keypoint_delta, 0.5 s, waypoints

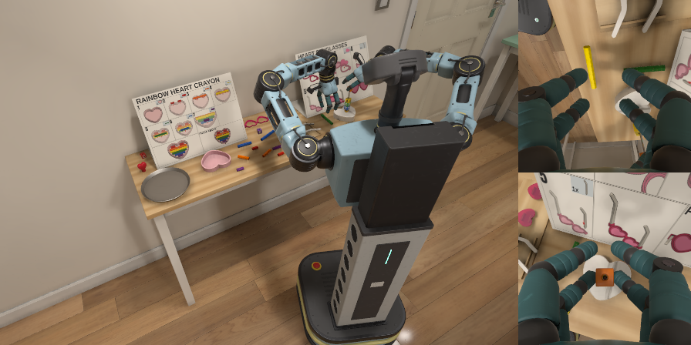R 381 749 1382, -46 77 45, 71 0 71, 12, tips 19 -14 131, 19 14 131, -19 16 132, -19 -16 132. L 272 780 1250, 16 99 6, -35 0 94, 33, tips 19 25 131, 19 -25 131, -19 -25 131, -19 25 131. Base. Camera 923, -3 68 73, 100 4 0

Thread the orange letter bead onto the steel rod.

R500540500494499494505499506t500494500i500506500m500494496r500506496 L501500500501500496497500505t500499500i500500500m500500500r500500500 B500500500
